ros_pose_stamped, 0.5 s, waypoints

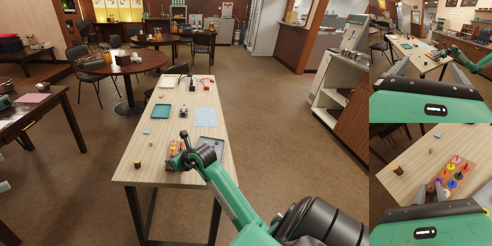R 583 -398 35, 79 4 -61, 5 -100 0, 27. L 643 65 253, 4 -100 -7, -100 -4 -1, 110. Camera 121 -60 597, 62 -56 -55, -67 -75 0
right_pose: {position: {x: 0.5827, y: -0.3979, z: 0.0349}, orientation: {x: -0.896, y: -0.021, z: -0.443, w: 0.011}}
right_gripper: {position: 0.0271}
left_pose: {position: {x: 0.6432, y: 0.0647, z: 0.2531}, orientation: {x: 0.525, y: -0.510, z: 0.495, w: 0.468}}
left_gripper: {position: 0.1100}

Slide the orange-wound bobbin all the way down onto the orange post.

right_pose: {position: {x: 0.5830, y: -0.3975, z: 0.0346}, orientation: {x: -0.896, y: -0.020, z: -0.443, w: 0.011}}
right_gripper: {position: 0.0001}
left_pose: {position: {x: 0.6433, y: 0.0646, z: 0.2531}, orientation: {x: 0.525, y: -0.510, z: 0.496, w: 0.468}}
